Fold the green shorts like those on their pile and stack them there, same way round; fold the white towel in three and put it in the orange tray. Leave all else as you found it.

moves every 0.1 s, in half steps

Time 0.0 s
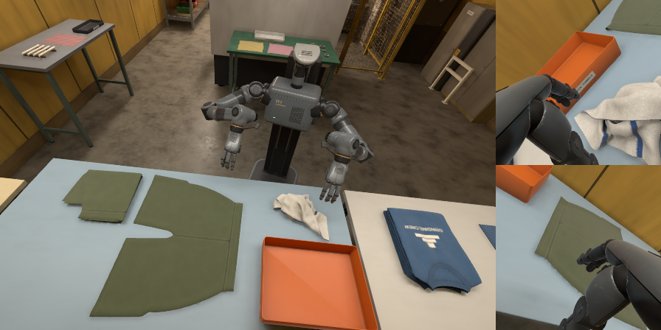C548 R500699437500600501467501406096t517487622i529606624m506607625r482607621e461693525 L603695396500600500533500594096t517513622i529394623m506393625r482393621e671700462

hold
B500500497
B500500490
B500500479
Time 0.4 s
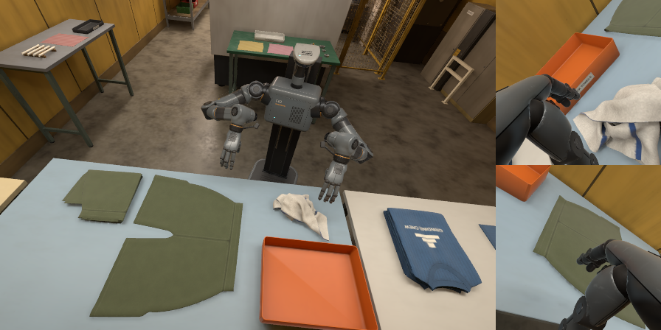C548 R498699438500600501466501406096t517487622i529606624m506607625r482607621e461693527 L601695396500600500534500594096t517513622i529394623m506393625r482393621e670700461

L497500501 B500500468
R496500502 B500500458
B500500450
L497498501 B500500443
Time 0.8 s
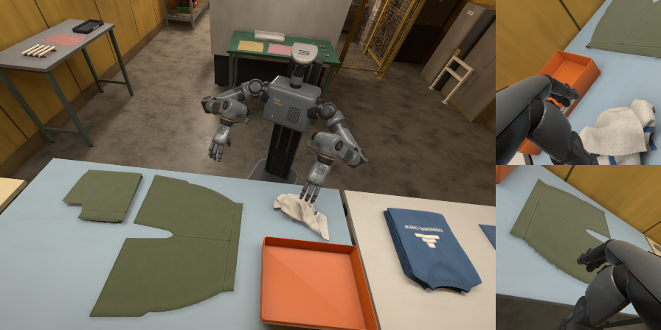C548 R483699451500600501453501411096t517487622i529606624m506607625r482607621e459693542 L579695395500600500547500588096t517513622i529394623m506393625r482393621e658700452

B500500437
R499500502 B500500430
L499500502 B500500426
B500500422
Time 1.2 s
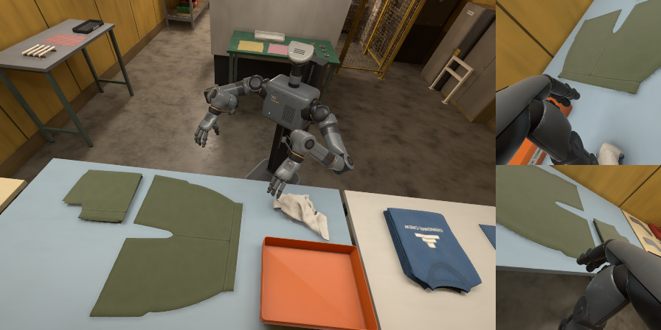C548 R464699475501600501436501423096t517487622i529606624m506607625r482607621e459693568 L546695400500600500564500577096t517513622i529394623m506393625r482393621e636700439

B500500420
B500500418
B500500420
B500500422
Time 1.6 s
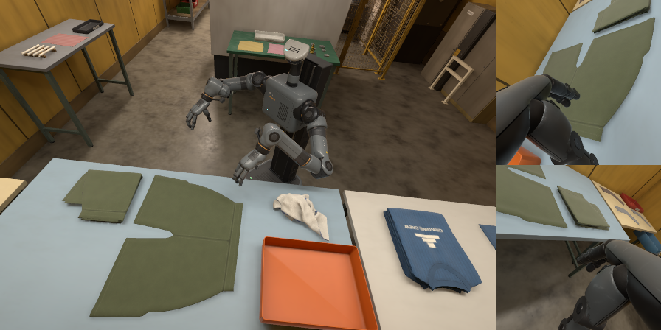C548 R448699506501600500419501441096t517487622i529606624m506607625r482607621e466693597 L510695414501600500581500559096t517513622i529394623m506393625r482393621e607700430

B500500425
B500500429
B500500435
B500500442
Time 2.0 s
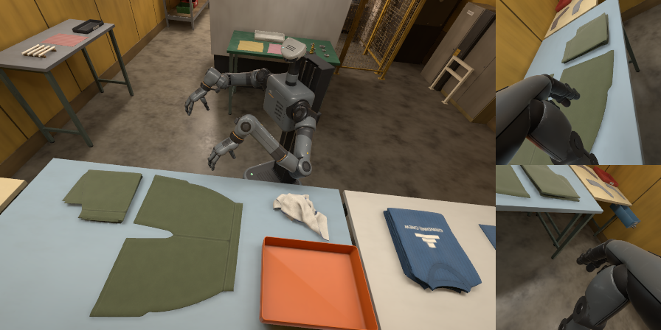C548 R442699536501600500409501459096t517487622i529606624m506607625r482607621e479693622 L483695432501600500591500541096t517513622i529394623m506393625r482393621e580700428

B500500451
B500500460
B500500469
R502500497 L502500497 B500500479
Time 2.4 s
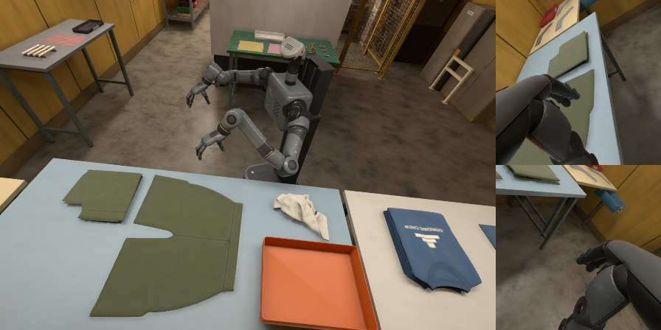C548 R441699552501600500405501470096t517487622i529606624m506607625r482607621e489693635 L470695445500600500595500530096t517513622i529394623m506393625r482393621e564700429

B500500489
R501498496 L502500497 B502500497
R499498497 B509500500
B519500501
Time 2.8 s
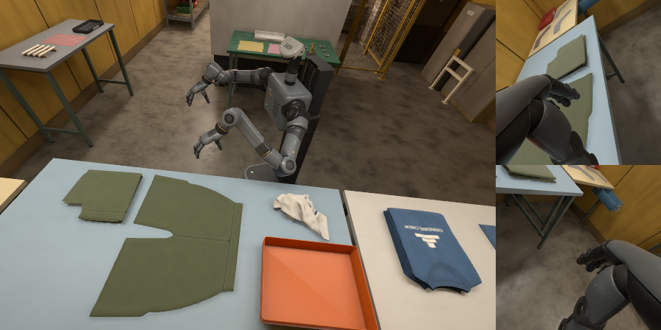C548 R439698552500600500404500471096t517487622i529606624m506607625r482607621e489693636 L467695445500600500596500529096t517513622i529394623m506393625r482393621e561700429

B529500501
B539500500
B547500500
B554500500
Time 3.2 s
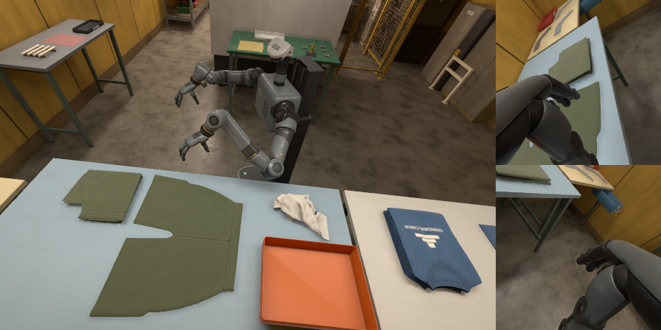C548 R421698547501600500404501471096t517487622i529606623m506607625r482607621e473693631 L450695440500600500596500529096t517513622i529394623m506393625r482393621e545700424

B559500500
B563500499
B566500499
B568500499
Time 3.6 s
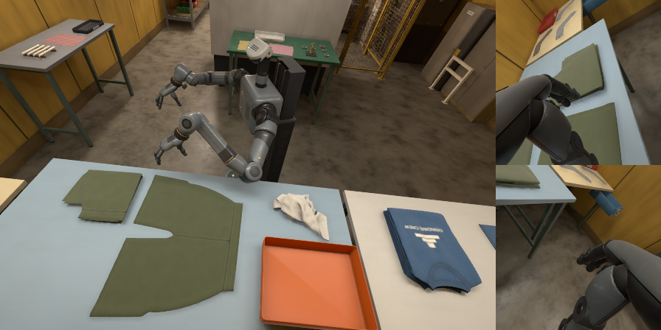C548 R395698539501600500404501471096t517487622i529606624m506607625r482607621e447693623 L423695431500600500596500529096t517513622i529394623m506393625r482393621e519700416

B568500499
B566500500
B563500500
B558500500
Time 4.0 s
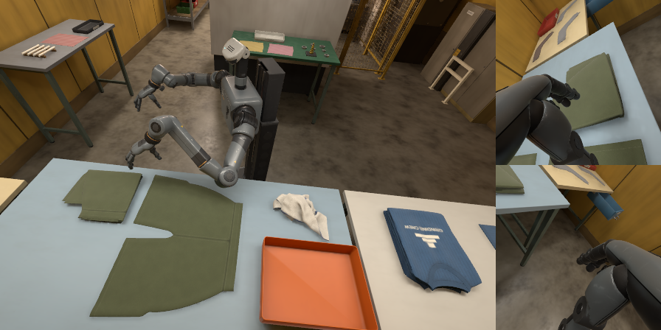C548 R367699531501600500404501471096t517487622i529606623m506607625r482607621e420693615 L395696423501600500596500529096t517513622i529394623m506393625r482393621e492700408

B552500499
B544500500
B536500500
B526500500
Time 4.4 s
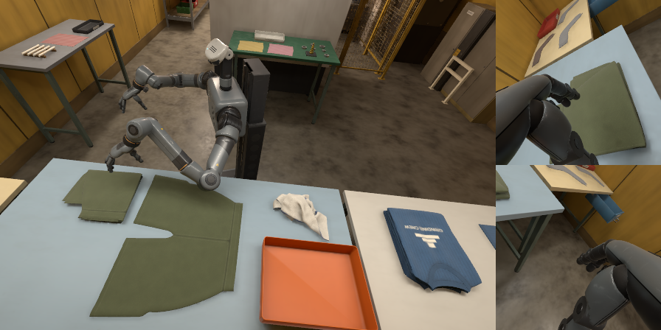C548 R350699525501600500404501471096t517487622i529606623m506607625r482607621e401693609 L378696418501600500596499529096t517513622i529394623m506393625r482393621e473700402

B517500500
B507500501
B504500510
B507500527
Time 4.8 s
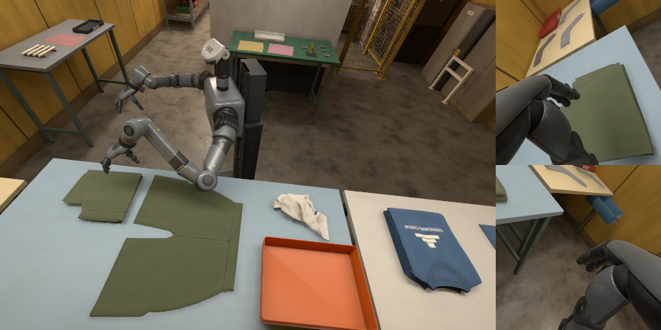C548 R347698522501600500405501469096t517487622i529606623m506607625r482607621e396693607 L377695415500600500595500530096t517513622i529394623m506393625r482393621e469700401

R499500497 L501500498 B512500546
R496504492 L497504493 B516501558
L500504493 B517501561
B515501554
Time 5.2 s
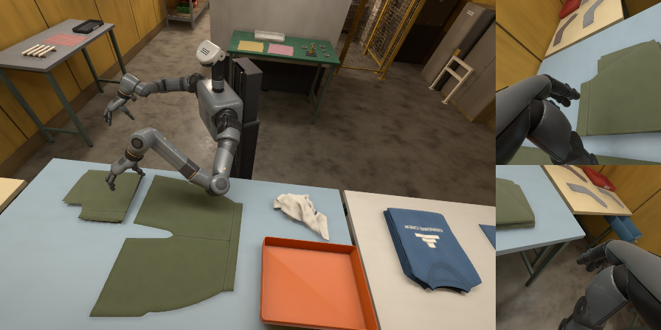C548 R343699494501600500411501454096t517487622i529606623m506607625r482607621e378693588 L390696394501600500589499546096t517513622i529394623m506393625r482393621e483700396

B512500540
L501496506 B507500521
hold
R501500506 L497498505
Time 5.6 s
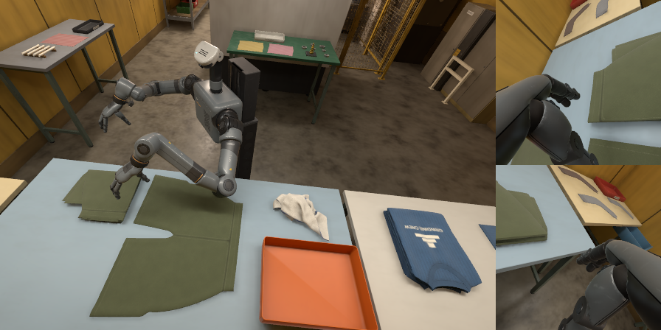C548 R342699485501600501414501449096t517487622i529606623m506607625r482607621e370693578 L396695388500600500586500551096t517513622i529394623m506393625r482393621e490700395

R501498506 L499498504
hold
hold
hold
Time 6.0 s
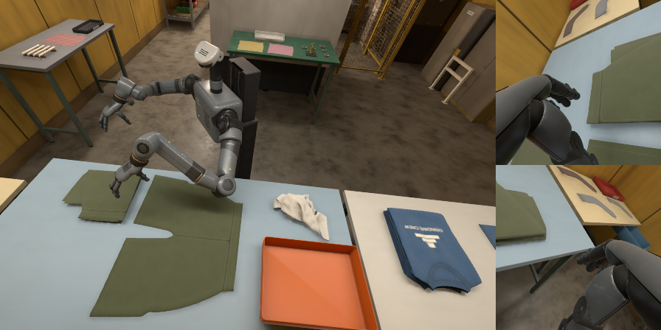C548 R342699486501600500414501449096t517487622i529606623m506607625r482607621e370693579 L395695388500600500586500551096t517513622i529394623m506393625r482393621e489700395

hold
hold
B500500505
B499500514
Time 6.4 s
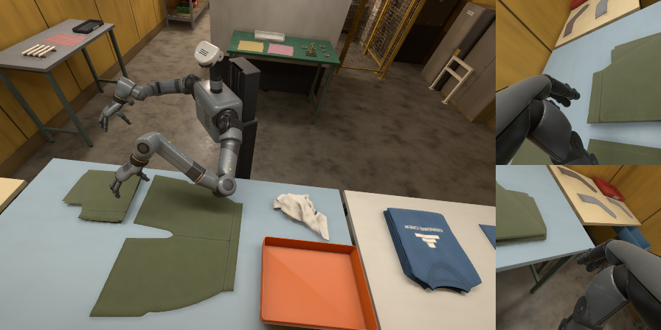C548 R343699485501600500414501448096t517487622i529606623m506607625r482607621e370693579 L396695388500600500586500552096t517513622i529394623m506393625r482393621e490700395

B498500525
L504500498 B497500535
R502498497 B496500543
B495500551
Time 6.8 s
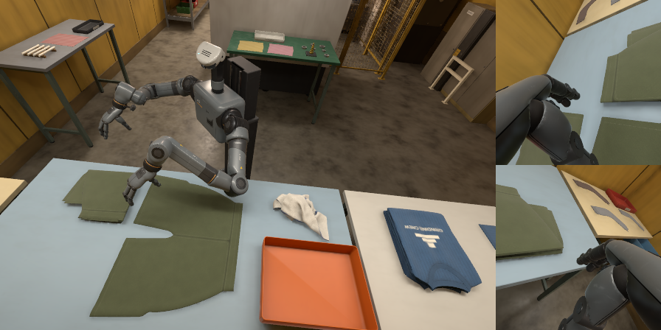C548 R348699471501600500421501439096t517487622i529606623m506607625r482607621e366693568 L413695380500600500579500561096t517513622i529394623m506393625r482393621e503700397

B495500558
L503500499 B495500564
R503500499 B494500570
B493500575
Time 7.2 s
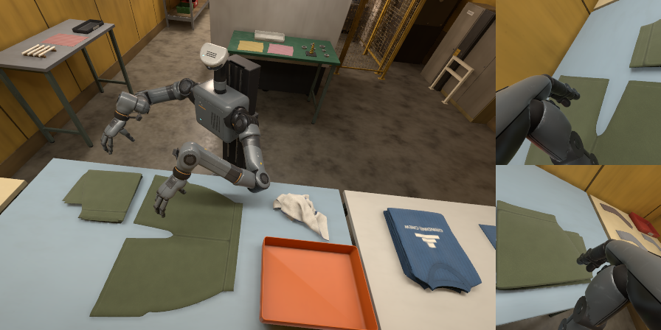C548 R363699446501600501434501425096t517487622i529606623m506607625r482607621e361693546 L444696370500600500566500575096t517513622i529394623m506393625r482393621e528700405

R503498499 B493500578
L502498501 B493499581
B493499582
B493499582
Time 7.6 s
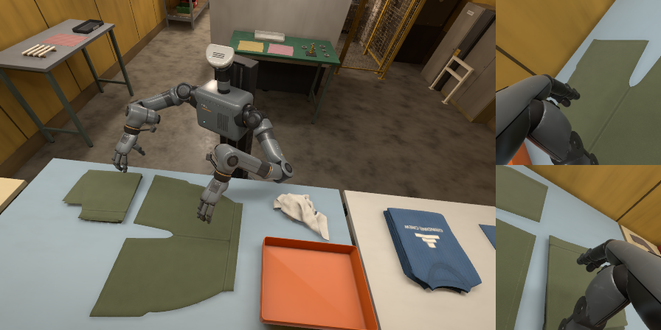C548 R387699421501600501454501411096t517487622i529606623m506607625r482607621e361693518 L484695367500600500546500589096t517513622i529394623m506393625r482393621e557700421

B493499579
B493499576
B494499572
B494499567
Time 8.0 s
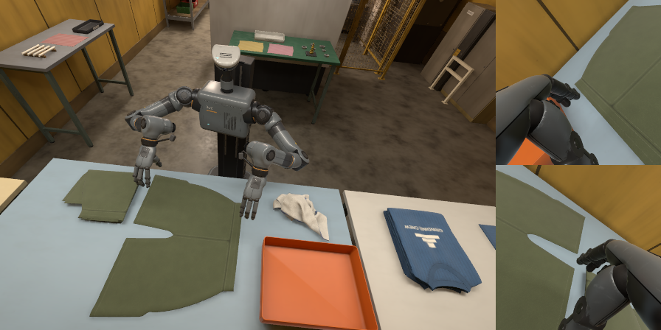C548 R414699404500600501475501403096t517487622i529606623m506607625r482607621e367693492 L520695373500600500525500597096t517513622i529394623m506393625r482393621e580700442

B495500561
B495500553
R497500501 L497500501 B496500545
B497500537
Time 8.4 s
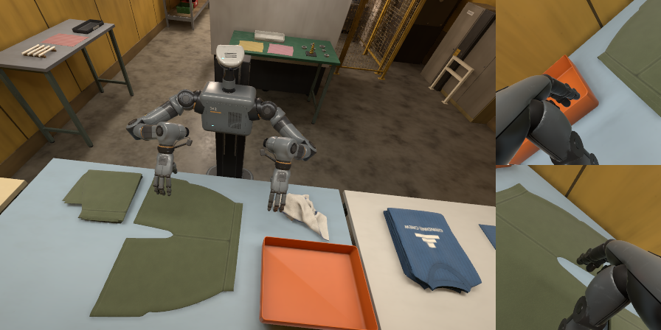C548 R434699396500600501491501400096t517487622i529606623m506607625r482607621e375693474 L544695382500600500509500600096t517513622i529394623m506393625r482393621e593700461

R497500501 B498500529
L498500499 B498500519
R497500501 B499500509
R496500502 L496498499
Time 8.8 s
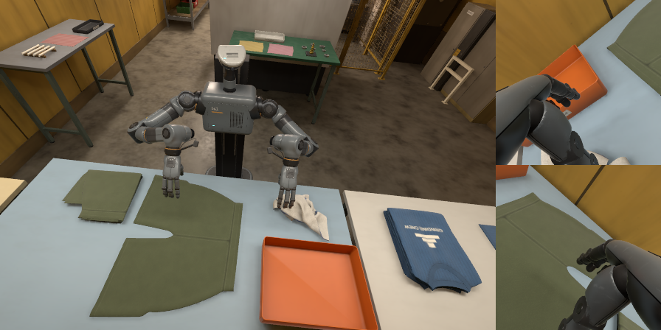C548 R441698394500600501496501400096t517487622i529606623m506607625r482607621e378693468 L551695386500600500504500600096t517513622i529394623m506393625r482393621e597700468

hold
L498500499
hold
hold
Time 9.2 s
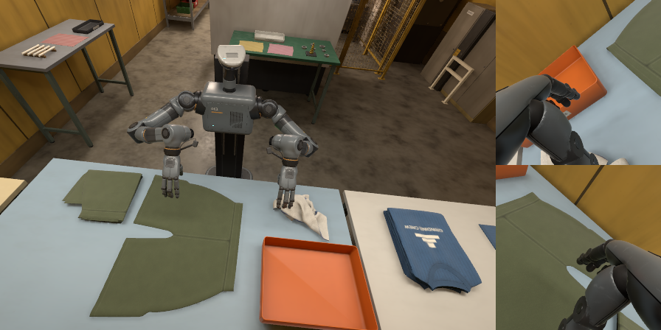C548 R440699394500600501496501400096t517487622i529606623m506607625r482607621e378693469 L551695385500600500504500600096t517513622i529394623m506393625r482393621e597700468

R500498500 L500498500
R500488500e500488500 L500488500e500488500
R500472500e500472500 L500472500e500472500
R499456502e500460500 L499456502e500460500
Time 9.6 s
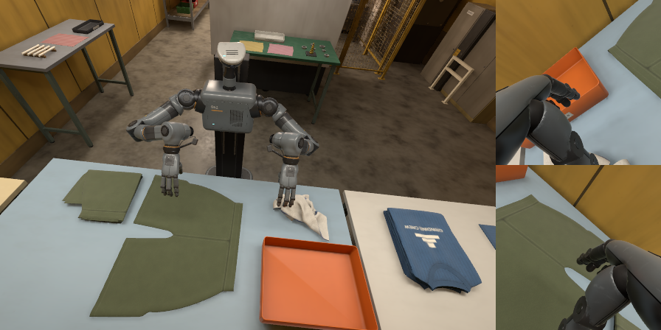C548 R440694394500600501496501400096t517487622i529606623m506607625r482607621e378690468 L551691385500600500504500600096t517513622i529394623m506393625r482393621e597697468

R499448502e501454498 L499448502e499454497
R500446500e501452496 L500446500e501452496
R500458500e501458498 L500458500e501460498
R500464500e500462500 L500464500e499464502
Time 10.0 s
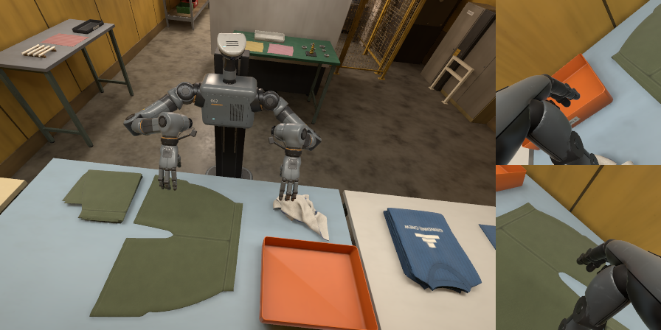C548 R440684394500600501496501400096t517487622i529606623m506607625r482607621e378680468 L551681385500600500504500600096t517513622i529394623m506393625r482393621e597687467

R502464501e501462503 L500464500e501462503
R502468501e499462504 L500468500e501462506
R500482500e499476504 L500482500e501476506
hold
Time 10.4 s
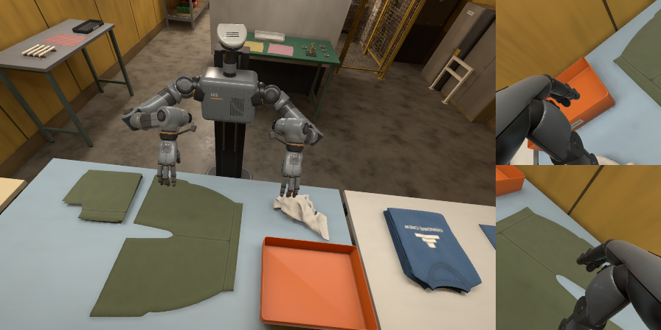C548 R440678395500600501496501400096t517487622i529606623m506607625r482607621e378673469 L551675385500600500504500600096t517513622i529394623m506393625r482393621e597679468

R500502500
L500500500
hold
Rt500501500i500499500m500499500r500499500 Lt500499500i500501500m500501500r500501500
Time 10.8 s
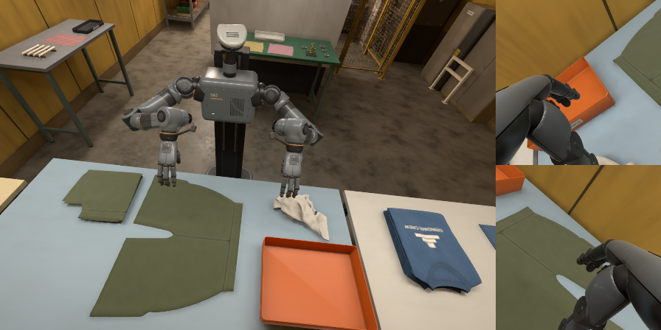C548 R440679395500600501496501400096t517487622i529606624m506607625r482607621e378673469 L551675385500600500504500600096t517513622i529394624m506393625r482393621e597680468

R493502507t500506502i499494501m500493500r501493500 L492502502t500494502i499506501m500507500r501507500
R484508513t500511502i499489501m500488500r501488500 L480510501t500489502i499511501m500512500r501512500
R472518524t500515501i499486501m500488500r501489500 L464518503t500485501i499514501m500512500r501512500
R460526534t500512500i499488500m500488500r501489500 L452526504t500488500i499512500m500512500r501512500
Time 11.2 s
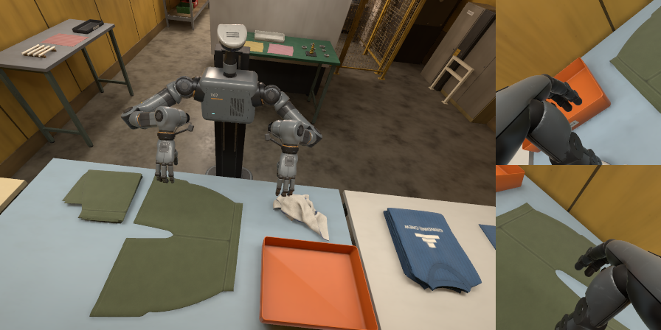C548 R436682398500600501496501400075t517501624i528592625m506594625r483594621e375674473 L545679386500600500504500600075t517499624i528408625m506406625r483406621e596681467

R452534542500502500500t500509499i499489500m500488500r501488500 L441534506t500491499i499511500m500512500r501512500
R447540546i500496500m500494500r501490500 L435542504500502500500i500504500m500506500r500505500
R447546546500502500500t500506500i500496500m500495500r500495500 L435548504t500494500i500504500m500505500r500505500
R449550543t500507500i500497500m500499500r500498500 L435552504t500493500i500503500m500501500
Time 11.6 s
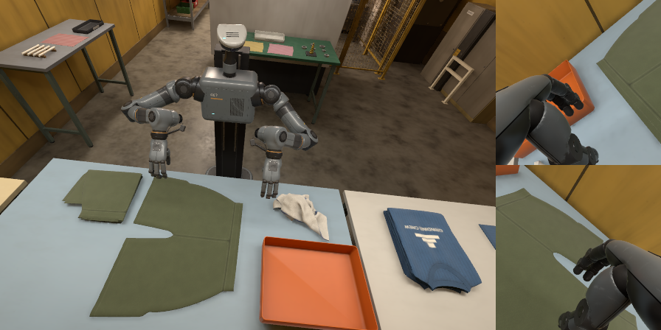C548 R425691408500600500495500400059t517509623i527584625m506585625r484583621e368677491 L531688387500600501505499600058t517491623i527416625m506415625r484416621e591684464

R453552541t500501500i500500499 L439554505t500499500i500500499r500501500
R455552538500502500500t500505500i500497500m500498500 L443556503t500495500i500503500m500502500r500501500
R458554537t500499500i500499500 L447558503500502500500t500501500i500501500
R462556535e506524574 L450558503
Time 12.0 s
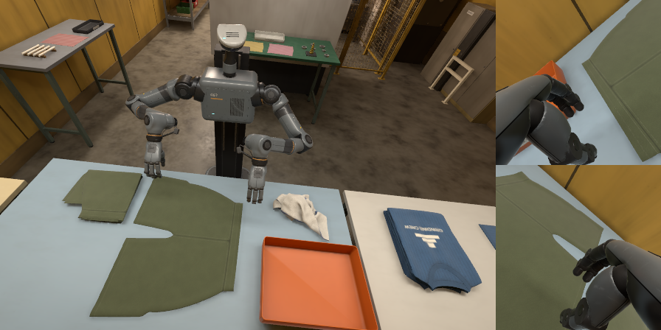C548 R415702417501600500494500400054t517512623i527582625m506583625r484583621e365680510 L519700387501600501506499600053t517488623i527418625m506417625r484417621e586689463

R465558530501502503500i500501500e510528567 L452562504499502502500i500499500
R468560526 L455564503
R470562523 L460566502
R473564523500500500500 L463568504
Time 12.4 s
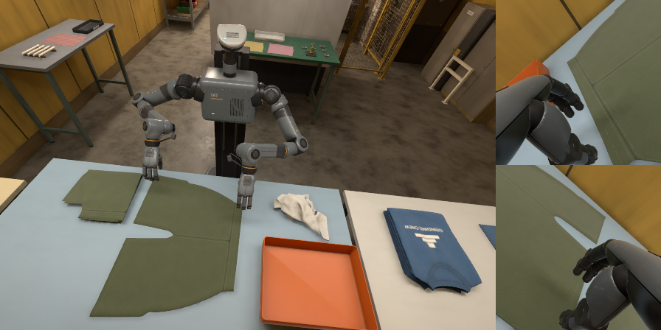C548 R408715422500600500493500400055t517511623i527582625m506583625r484583621e368685524 L509715388500600500507500600055t517489623i527418625m506417625r484417621e581695463

R478564519 L467566502
R483558515 L473560501
R488546511 L482550502
R493534507 L487538501
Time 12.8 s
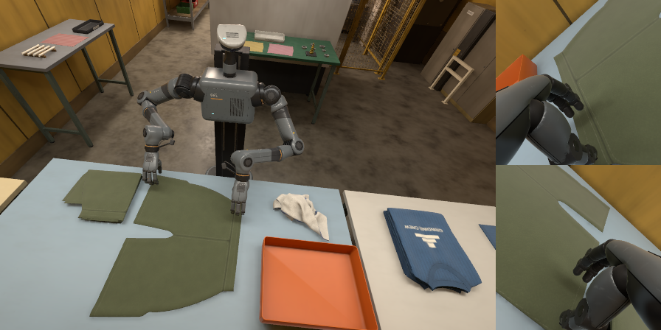C548 R405727425500600500493500400055t517511623i527582625m506583625r484583621e371687532 L504727389500600500507500600055t517489623i527418625m506417625r484417621e577699465

R495520504 L493520500498500499500
hold
L500500500
hold
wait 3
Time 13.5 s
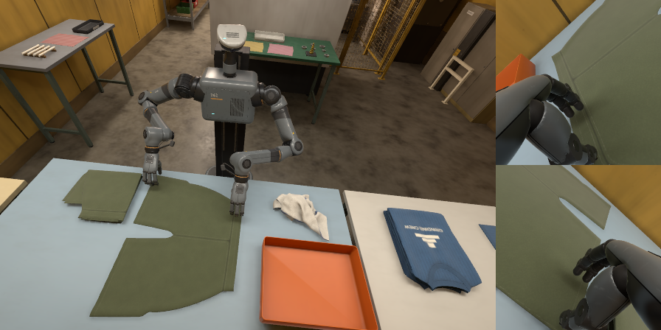C548 R404728425500600500493500400055t517511623i527582625m506583625r484583621e371687533 L503728388500600500507500600055t517489623i527418625m506417625r484417621e577700466

R500502500 L500504500
R500508500 L500508500
R500512500 L500510500e504498501
R502512501 L500512500
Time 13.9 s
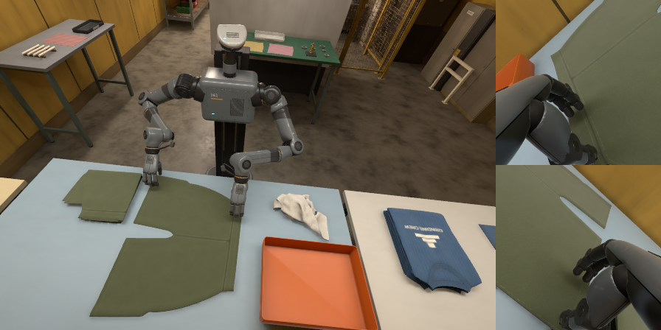C548 R404730425500600500493500400055t517511623i527582625m506583625r484583621e372688533 L503730388500600500507500600055t517489623i527418625m506417625r484417621e577700466

R500510500 L500512500
R500510500 L502512501
R500510500 L502510501
R500510500 L500510500
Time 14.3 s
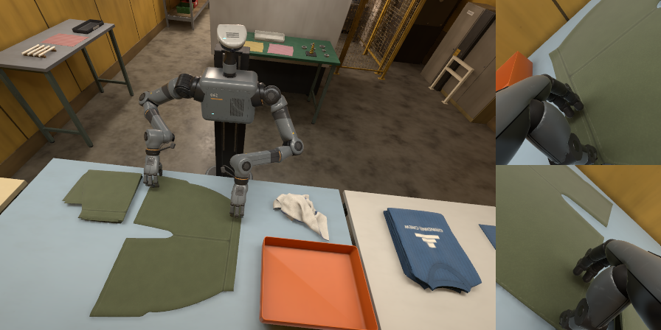C548 R404732425500600500493500400055t517511623i527582625m506583625r484583621e372689533 L504732389500600500507500600055t517489623i527418625m506417625r484417621e577701466

R500510500 L500508500
R500510500 L500508500
R500508500 L500510500
R500508500 L500510500
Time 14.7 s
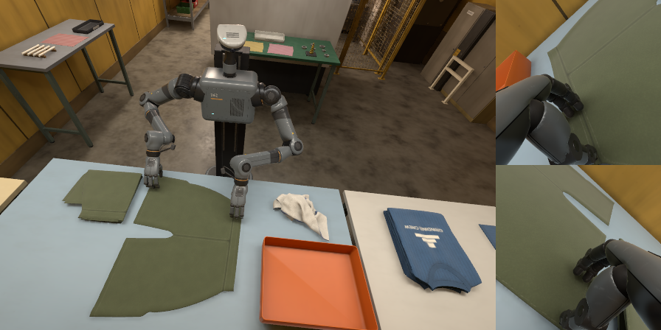C548 R404734425500600500493500400055t517511623i527582625m506583625r484583621e373689534 L503734388500600500507500600055t517489623i527418625m506417625r484417621e577701467

R500508500 L500508500
R500510500 L500508500
R500510500 L500510500
R500500500 L500500500
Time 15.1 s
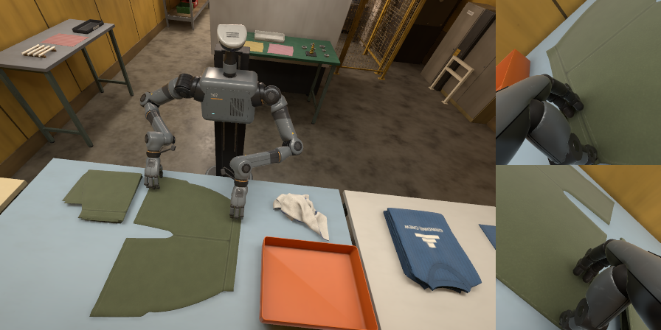C548 R404736425500600499493499400055t517510623i527582625m506582624r484583621e373690534 L503736388500600499507501600055t517489623i527418625m506418624r484417621e577702467

hold
hold
hold
Rm500501500
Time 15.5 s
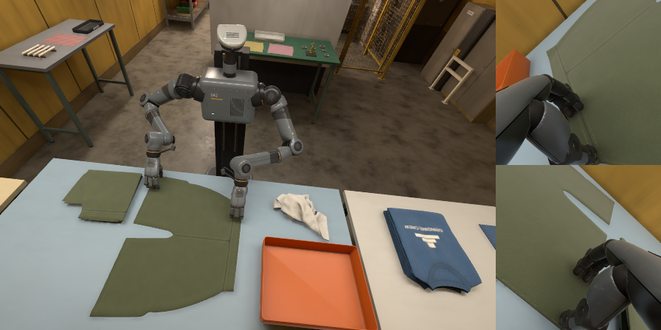C548 R404735425500600500493500400055t517511623i527582625m506582625r484583621e373690534 L503736389500600500507500600055t517489623i527417625m506418625r484417621e577702467

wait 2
R502502501 L500502500
R502504501 L500504500t499500500
R500506500 L500506500m500499500
hold
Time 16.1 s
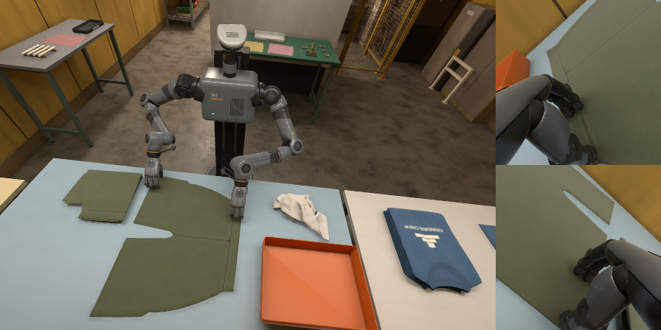C548 R404736425500600500493500400056t517511623i527583625m506583624r484583621e373690534 L503736389500600499507501600055t517489623i527418625m506417624r484417621e577702467

R500506500 L500506500
Rt500501500 L500508500
R500508500
Rm500500501
hold
R500506500 Lt500500501
hold
Rt500500501 Lm500500501
Ri500499501
hold
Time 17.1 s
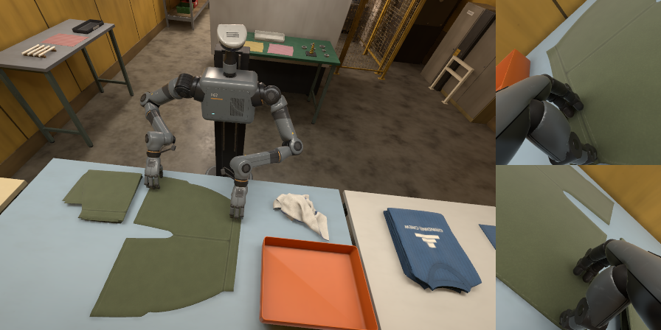C548 R405735425500600499493499400055t517511624i527583625m506583625r484583621e373690534 L503736389500600500507500600055t517489624i527417625m506417625r484417621e577702467

Rt500501500i500498500m500498500r500498500 Li500502500m500502500r500502500
Rt500503500i500496500m500495500r500495500 Lt500497499i500505500m500505500r500505500
Rm500495500 Lm500505500
Ri500495500m500495500r500495500 Li500505500m500505500r500505500
Rt500504500i500495500m500495500r500495500 Lt500495500i500505500m500505500r500505500
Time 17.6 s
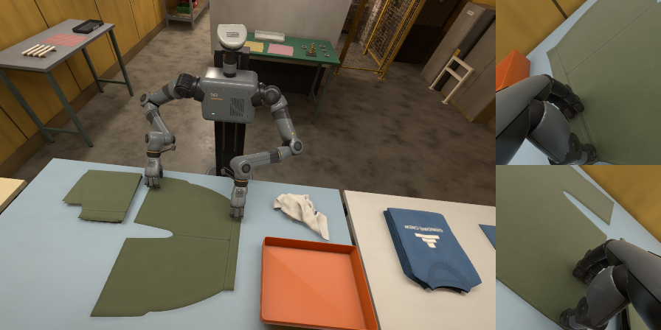C548 R405735425500600500493500400050t517512624i526579625m506579625r485578621e373690534 L503736388500600499507501600049t517487623i526421625m506421625r485422621e577702467

Ri499494500m500494500r500495500 Li500505500m500505500r500505500
Rt500504500i499493500m500494500r500495500 Lt500495500i500505500m500505500r500505500
Rt500505499i499493499m500494499r500495500 Lt500495500i500505500m500505500r500505500
Ri499492499m500494499r500495500 Li500505500m500505500r500505500
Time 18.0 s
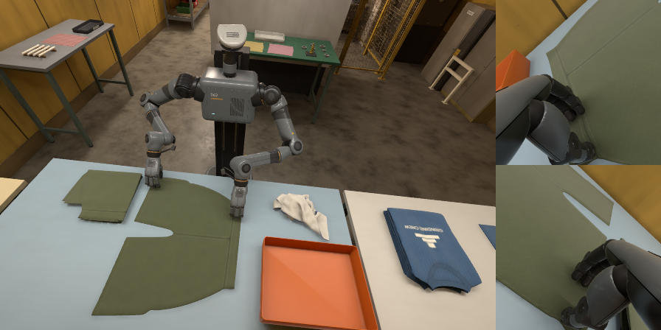C548 R405735425500600499493499400041t517515624i526573625m506572625r485571621e373690534 L503736389500600499507501600040t517484624i526426625m506426625r485429621e577702467

Rt500505500i499493500m500495500r500495500 Lt500495500i500505500m500505500r500505500
Rt500505500m500496500r500494500 Lt500495500i500505500m500505500r500505500
R497508501t500505500i499493499m500496500r500495500 Lt500495500i500505500m500505500r500505500
Rt500505500i499492499m500495500r500494500 Lt500494500i499506500m500505500r500505500
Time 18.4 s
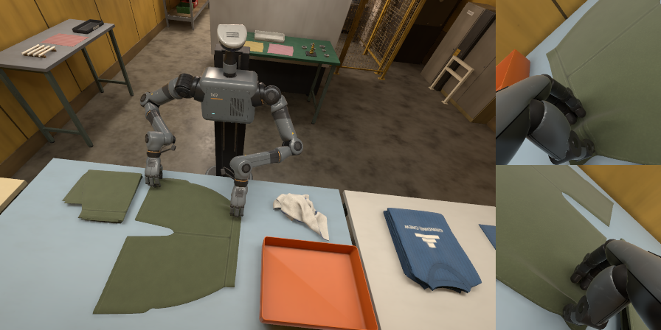C548 R405735425500600499493499400030t517521624i525568625m506567624r486564621e373690534 L503736389500600499507501600032t517480624i525432625m506432625r486435621e577702467

Rt500505500i499492499m500495500r500494500 Lt500494500i499506500m500505500r500505500
Rt500505500m500495500r501494500 Lt500494500i499506500m500505500r500505500
Rt500506500i499493500m500495500r501494500 Lt500493500i499506500m500505500r500506500
Rt500506500m500495500r501494500 Lt499493500i499507500m500505500r500506500
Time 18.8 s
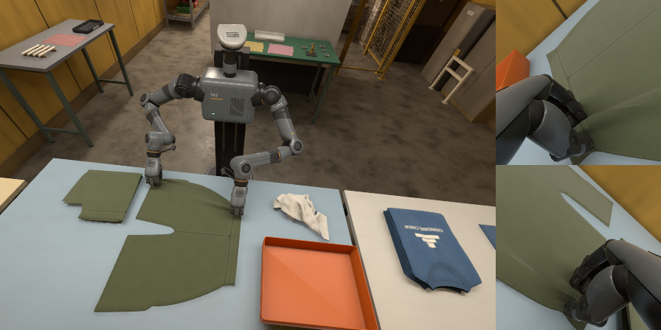C548 R405735425500600499493499400019t516525624i525562625m506561625r487557621e373690534 L503736389500600499507501600021t518475624i525438625m506438625r486442621e577702467

Rt500506500i499493499m500495500r501494500 Lt499493500i499507500m500505500r501506500
Rt500506500i499491499m500495500r501494499 Lt499492499i499508499m500506500r501506500
R497508501t500506500m500495500r501494499 Lt499492499i499509499m500506500r501506500
Rt500507500m500495500 L503508499t499492499i499508498m500506499r500505499
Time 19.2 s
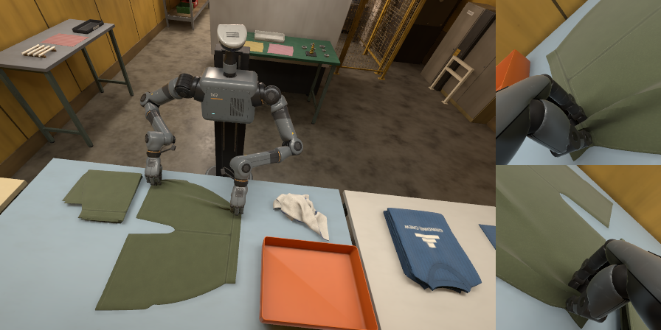C548 R405735425500600499493499400008t516531624i524555626m506555625r487550621e373690534 L503736389500600499507501600007t518469624i524445626m506444625r487449622e577702467

Rt500507500i500499499m500494500 Lt499497499i499507498m500506499
Rt500503499m500494499 Lt499498499i500503499m500506499
Rt501509497i499493498m500497498 Lm500506499r500501500
Rt503524492i499484495m500493496 Lt500493498i500504498m500501499
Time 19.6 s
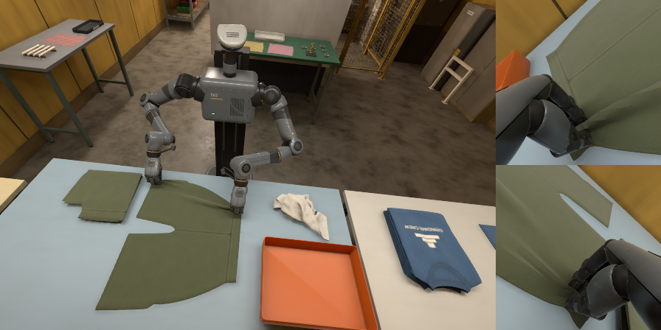C548 R405735425500600499493499400005t516532624i524555625m506553626r487548621e373690534 L503736388500600499507501600005t517470624i524447625m506449625r487452621e577702467

R499508502t505537483i498477490m500489494 Lt502477493i499513495m500505497
Rt506543478i498474487m500487493 L502510501t504464485i498520491m500509495
R497508501 Lt505460480i498524488m500511494
Lt505461480i498524488m500512494
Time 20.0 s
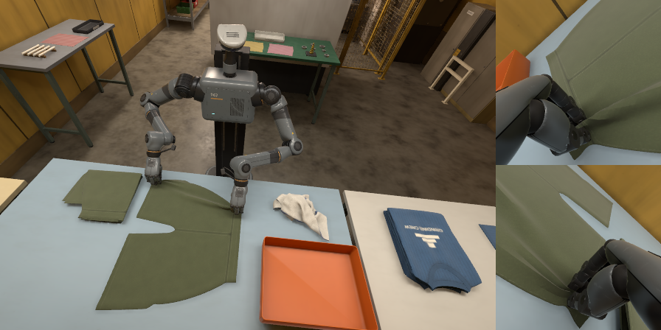C548 R405735425500600499493499400002t516534624i524552625m506554625r487548621e373690534 L503736389500600499507501600001t518466624i524448625m506448625r487452621e577702467

R497508498m500486492 L502508497t505461480i498525488
R498508496 L502508494t505461480
R497508493 L502508494t505460479i498526487m500513493
R497508493 L503508492
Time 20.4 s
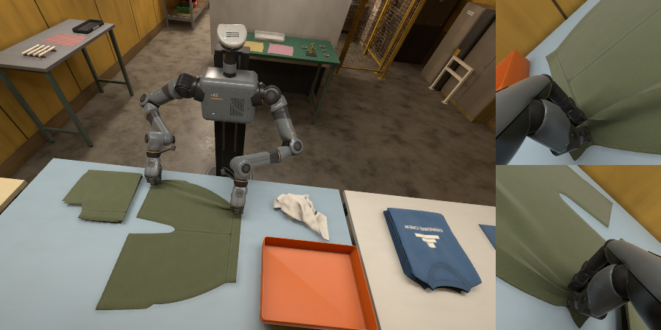C548 R405735425500600500493500400002t516534624i524552625m506554625r487548621e373690533 L503736388500600499507501600001t518466624i524449625m506449625r487452621e576702467

R497508493 L501508491
R497508493 L501510491
R497508493 L501508491t505459479
R497508493 L501508491
